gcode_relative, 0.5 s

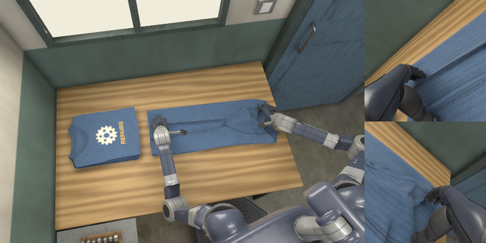R 552 -180 34, 2 0 -100, 100 0 2, 83, tips 15 -4 124, 21 92 125, 4 97 125, -12 96 121, -28 98 105. L 587 344 16, 2 1 -100, -100 1 -2, 96, tips 15 10 123, 21 -98 126, 4 -107 126, -13 -107 122, -28 -103 103. Base. Camera 83 357 1314, 38 -8 -92, -18 -98 2

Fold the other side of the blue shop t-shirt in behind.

T1 G91 G1 X10.7 Y-1.1 Z14.3 A0.0 B-0.2 C0.0 S40.0
T1 M100 (thumb) 0.1 18.9 0.1
T1 M100 (index) -0.1 -15.9 0.0
T1 M100 (middle) 0.1 -19.8 0.0
T1 M100 (ring) 0.1 -19.6 0.0
T1 M100 (little) 0.0 -20.2 2.8
T2 G91 G1 X0.0 Y0.0 Z0.0 A0.0 B0.0 C0.0 S94.5
T2 M100 (index) 0.4 -1.1 -0.2
